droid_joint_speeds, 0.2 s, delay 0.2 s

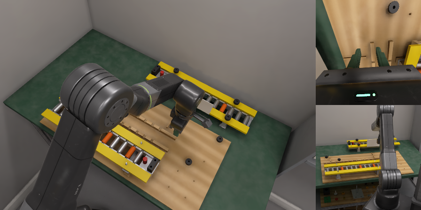R joints 55 50 72 0 59 -97, 337 -510 84, 0 1 -100, -67 74 1, 38. Torso joints 445. Base. Camera -32 -258 905, 51 -21 -84, -28 -96 6

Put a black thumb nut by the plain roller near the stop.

[0.28, 0.37, -0.69, 0.00, 0.33, -0.28, 0.66, 0.000, 0.000, 0.000, 0.00]
